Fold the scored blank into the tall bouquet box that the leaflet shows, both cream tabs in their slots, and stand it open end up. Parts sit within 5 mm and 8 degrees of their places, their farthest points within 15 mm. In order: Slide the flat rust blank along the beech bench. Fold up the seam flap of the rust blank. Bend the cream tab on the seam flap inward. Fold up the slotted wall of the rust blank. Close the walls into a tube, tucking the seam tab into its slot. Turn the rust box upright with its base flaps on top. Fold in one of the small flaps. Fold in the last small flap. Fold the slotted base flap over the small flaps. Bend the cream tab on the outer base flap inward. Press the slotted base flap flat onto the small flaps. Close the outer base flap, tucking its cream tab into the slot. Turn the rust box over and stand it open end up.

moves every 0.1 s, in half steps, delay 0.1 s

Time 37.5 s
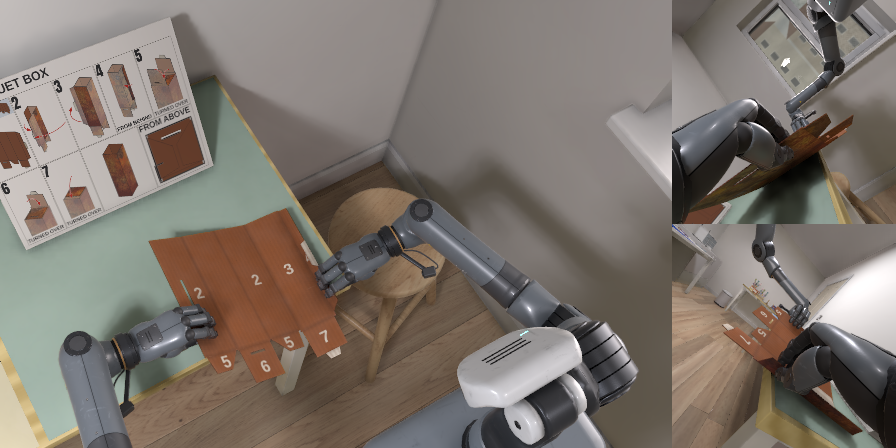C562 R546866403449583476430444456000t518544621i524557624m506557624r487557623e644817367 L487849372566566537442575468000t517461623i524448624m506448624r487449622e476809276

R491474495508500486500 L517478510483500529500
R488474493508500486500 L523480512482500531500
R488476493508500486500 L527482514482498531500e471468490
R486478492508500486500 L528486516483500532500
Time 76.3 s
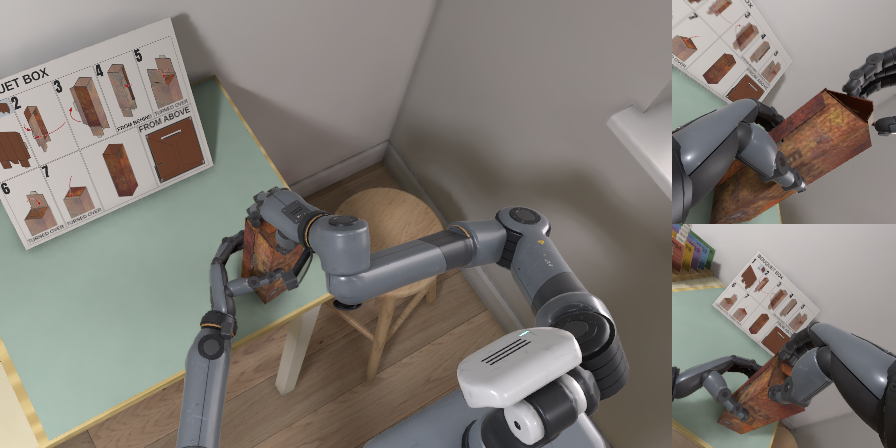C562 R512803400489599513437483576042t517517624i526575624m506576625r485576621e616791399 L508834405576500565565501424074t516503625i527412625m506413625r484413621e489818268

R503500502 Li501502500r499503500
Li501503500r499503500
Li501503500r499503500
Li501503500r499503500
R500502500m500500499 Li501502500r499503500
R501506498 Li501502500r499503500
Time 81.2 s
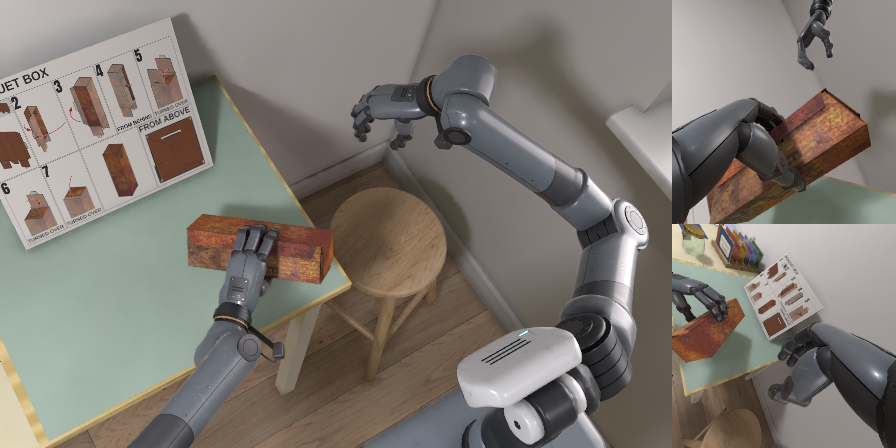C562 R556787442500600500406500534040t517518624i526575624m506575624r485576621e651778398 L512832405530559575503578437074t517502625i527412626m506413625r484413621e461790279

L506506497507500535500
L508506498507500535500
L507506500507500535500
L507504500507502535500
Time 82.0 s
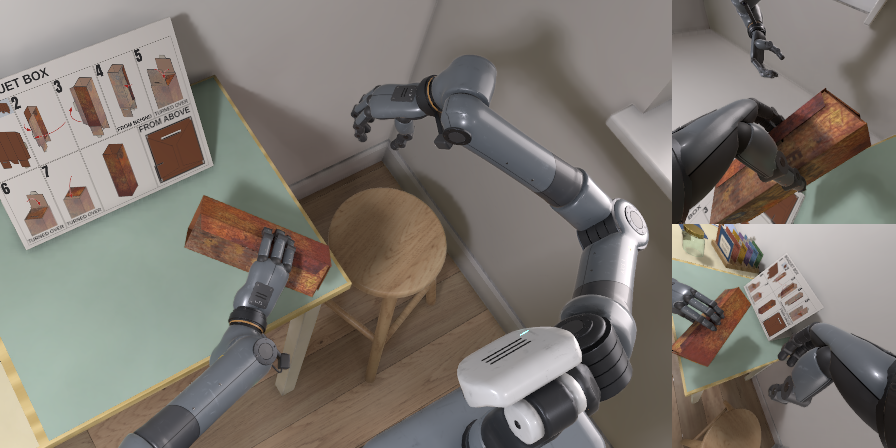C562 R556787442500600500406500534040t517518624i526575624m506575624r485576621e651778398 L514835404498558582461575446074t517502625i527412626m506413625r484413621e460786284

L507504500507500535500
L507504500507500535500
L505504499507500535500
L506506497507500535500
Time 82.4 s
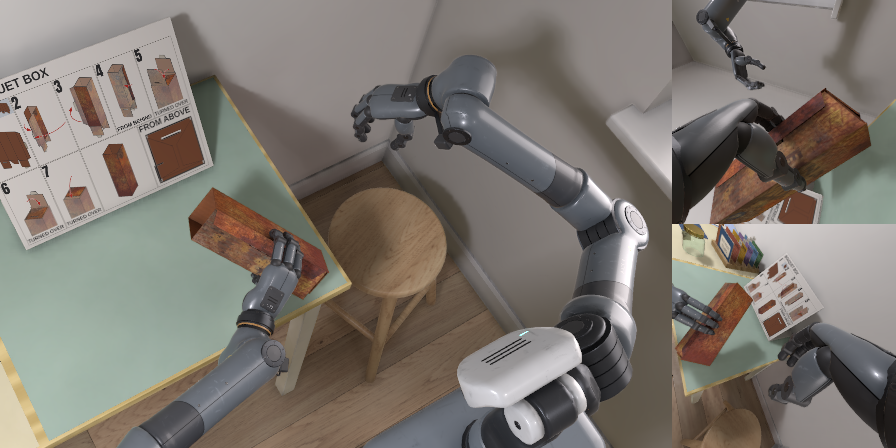C562 R556787442500600500406500534040t517518624i526575624m506575624r485576621e651778398 L515835404483550585442565450074t517502625i527412626m506413625r484413621e459785287

L505504499507500535500
L505504499507500535500
L505506499507500535500
L505506499507500535500
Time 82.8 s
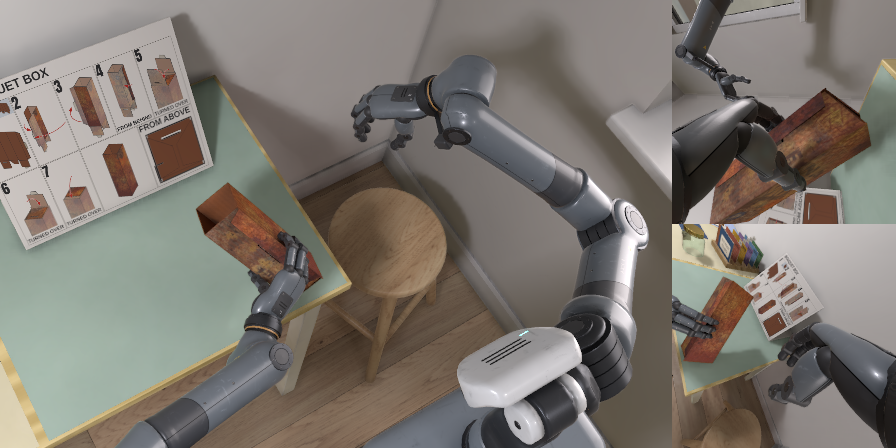C562 R556787442500600500406500534040t517518624i526575624m506575624r485576621e651778398 L516836404471539587427549454074t517502625i527412626m506413625r484413621e460785290

L505508499507500535500
L505510499508500533500
L505512499507500535500
L505512499507500535500
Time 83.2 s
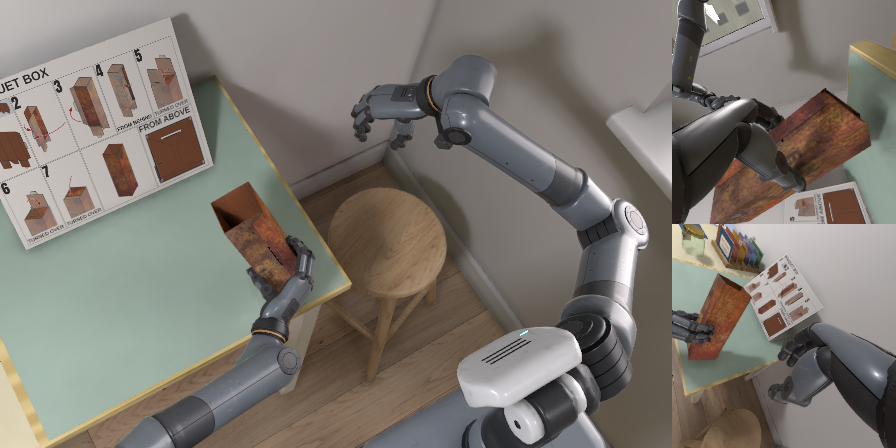C562 R556787442500600500406500534040t517518624i526575624m506575624r485576621e651778398 L517838404462524589416531456074t517502625i527412626m506413625r484413621e461786293

L505516499507500535500
L503518499506500534500
L503520499506500529500
L503520499506500525500
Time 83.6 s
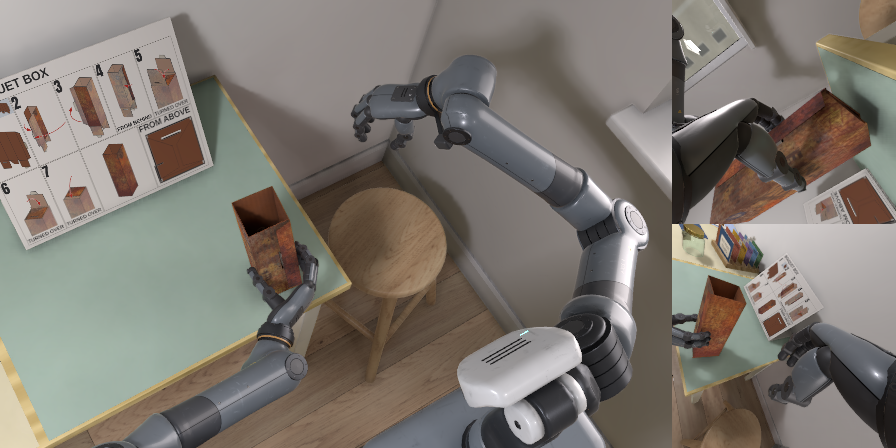C562 R556787442500600500406500534040t517518624i526575624m506575624r485576621e651778398 L518840404458509590410510457074t517502625i527412626m506413625r484413621e462787296

L502518497504500516500
L501510498501500510500
L500504500
hold
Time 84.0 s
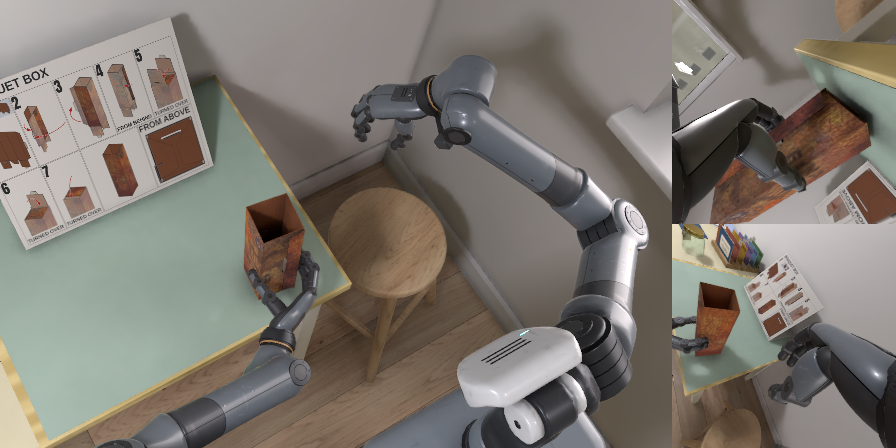C562 R556787442500600500406500534040t517518624i526575624m506575624r485576621e651778398 L518844403457500590410499457074t517502625i527412626m506413625r484413621e464790297

hold
hold
L500506500
L500512500
L501512498502500501500
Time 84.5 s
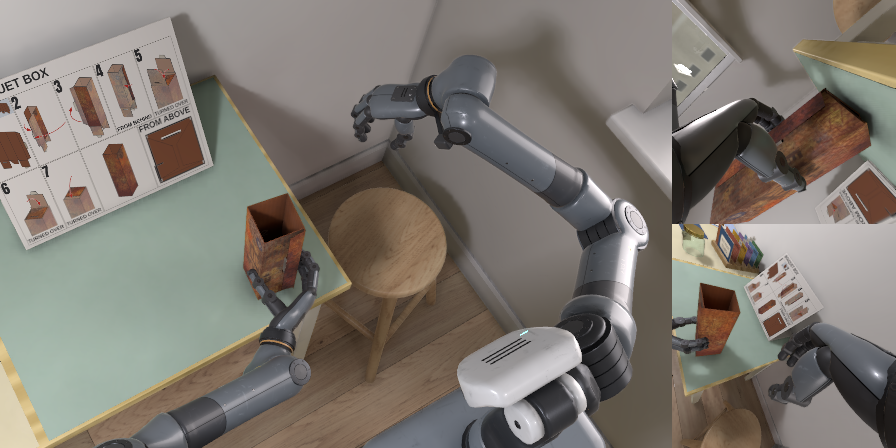C562 R556787442500600500406500534040t517518624i526575624m506575624r485576621e651778398 L518844404457500590410498457074t517502625i527412626m506413625r484413621e464790297

L501508498t500491501i501502500m499505500r500502500
Lt500497500i500501500m500502500r500501500
Lt500501500i500499500m500499500r500499500
Lt500502500i500499500m500499500r500499500
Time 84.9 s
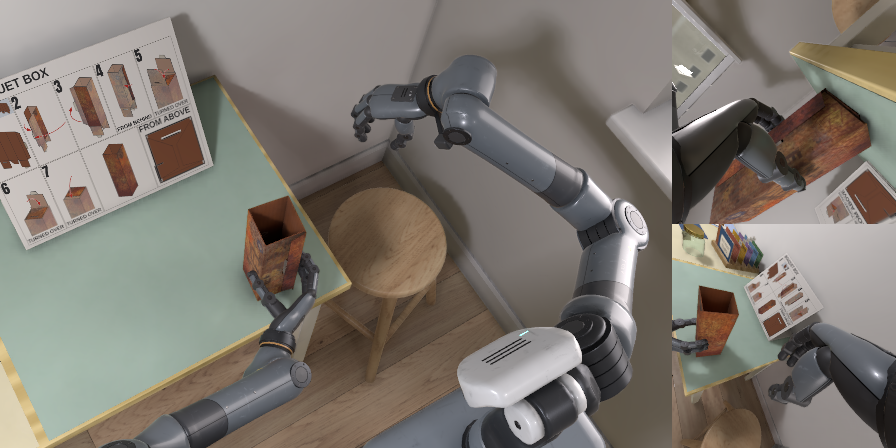C562 R556787442500600500406500534040t517518624i526575624m506575624r485576621e651778398 L518846404457499590410498457074t516502624i527411626m506412625r484412621e465791297

Lt501502500i500498500m500498500r500498500
Lt501501500i500497500m500498500r500498500
Lt501505499i501493501m500493500r499493500
Lt501507498m500487499r499489500
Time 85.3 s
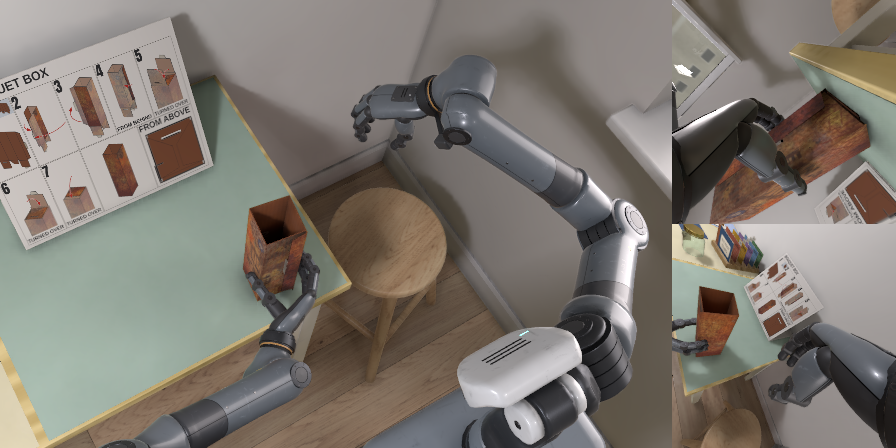C562 R556787442500600500406500534040t517518624i526575624m506575624r485576621e651778398 L518846403457499590410498457080t516506624i528409626m506410625r484410621e465791297

Li501493499r499490500
Lt500502499i500495498r499493500
Lt500499500
Lt500497501
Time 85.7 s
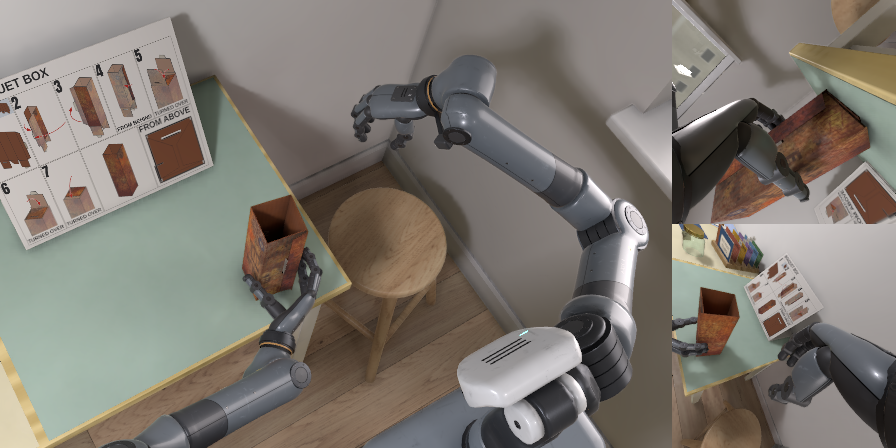C562 R556787442500600500406500534040t517518624i526575624m506575624r485576621e651778398 L518846403457499590410498457096t517512622i528401626m506397624r483399622e465791297

Lt500498501
hold
hold
L506498490
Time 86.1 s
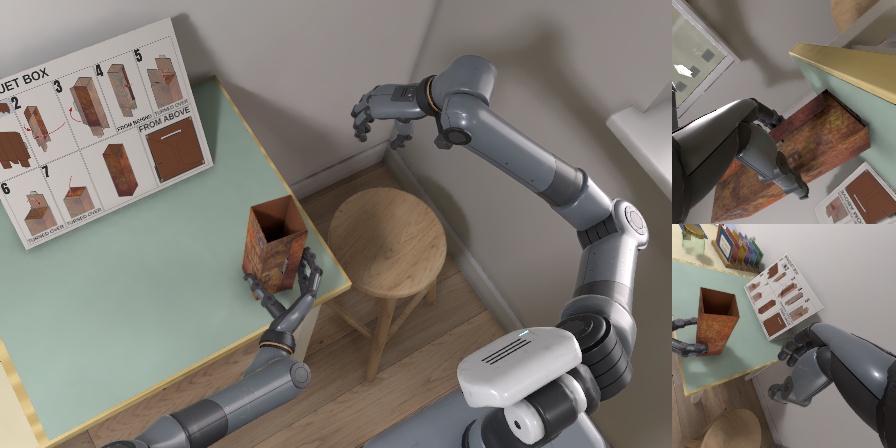C562 R556787442500600500406500534040t517518624i526575624m506575624r485576621e651778398 L518846403457499590410498457094t517509623i528402626m506397624r482397622e465791297

L512494477
L519488460
L524480447
L529468438
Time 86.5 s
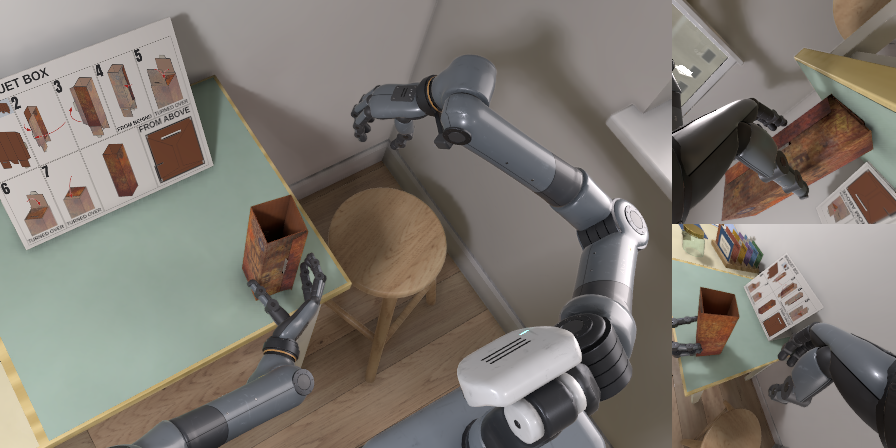C562 R556787442500600500406500534040t517518624i526575624m506575624r485576621e651778398 L520845399457499590410498457093t517509623i528402626m506397624r482397622e464791294

L533460433
L533458433e486482473
L528458440
L520466458
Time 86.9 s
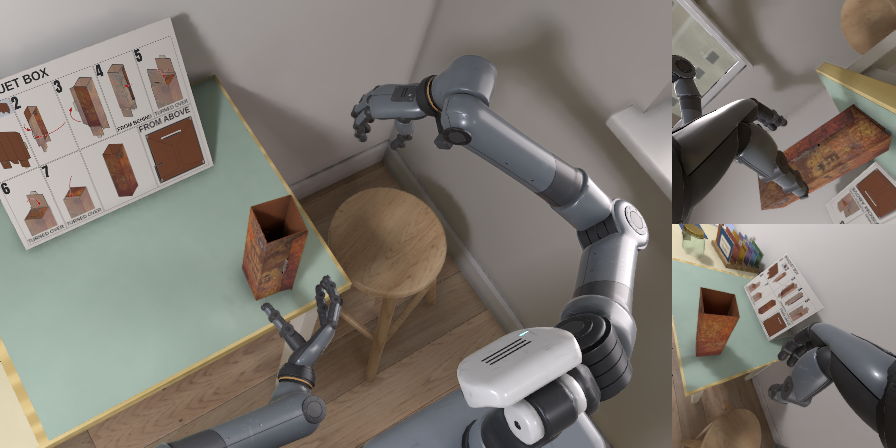C562 R556787442500600500406500534040t517518624i526575624m506575624r485576621e651778398 L527837384457500590410498457093t517509623i528402626m506397624r482397622e461788287

L513480475
L506490490
hold
L500500500
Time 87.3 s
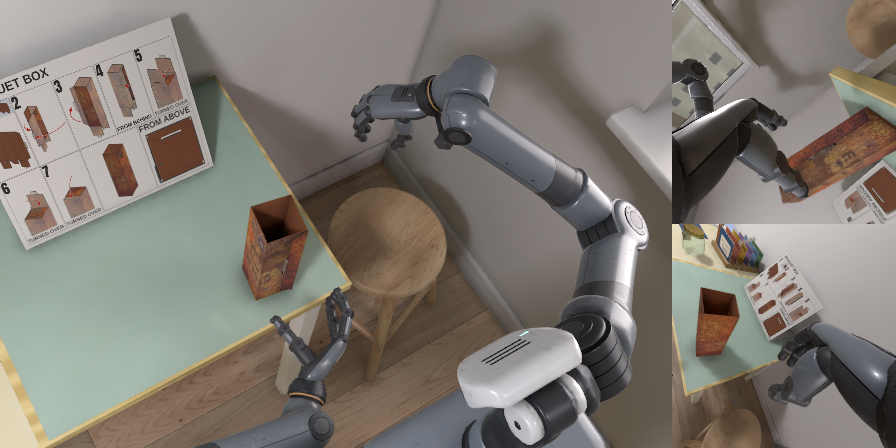C562 R556787442500600500406500534040t517518624i526575624m506575624r485576621e651778398 L530832378457499590410498457093t517509623i528402626m506397624r482397622e460786285

hold
hold
hold
hold
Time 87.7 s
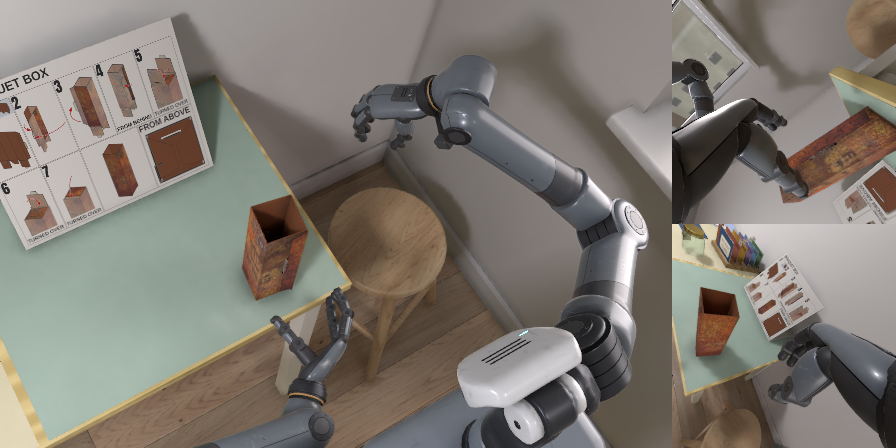C562 R556787442500600500406500534040t517518624i526575624m506575624r485576621e651778398 L530832378457499590410498457093t517509623i528402626m506397624r482397622e460786284

hold
hold
hold
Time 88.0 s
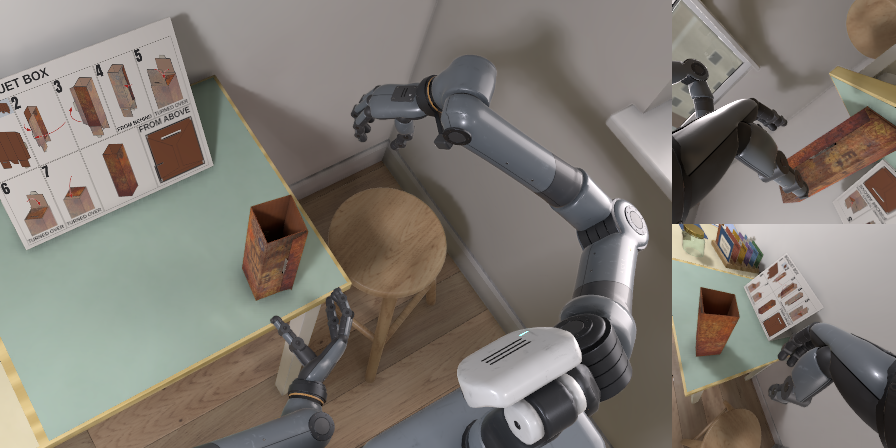C562 R556787442500600500406500534040t517518624i526575624m506575624r485576621e651778398 L530832378457499590410498457093t517509623i528402626m506397624r482397622e460786284

L500500500
done
